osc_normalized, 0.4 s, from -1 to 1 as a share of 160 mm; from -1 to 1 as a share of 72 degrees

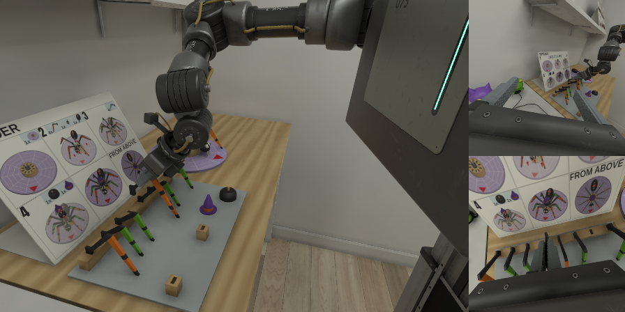R 565 -199 126, 64 -13 -75, -21 -98 0, 5. L 545 294 305, 51 -85 -15, -86 -51 -4, 110. Base. Camera 316 362 485, 5 -90 -44, -100 -8 5

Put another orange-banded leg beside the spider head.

[-0.111, -0.700, 0.006, 0.001, -0.004, -0.143, 0.99, 0.000, 0.000, 0.000, 0.000, 0.000, 0.000, -1.00, 0.000, 0.000, 0.000]
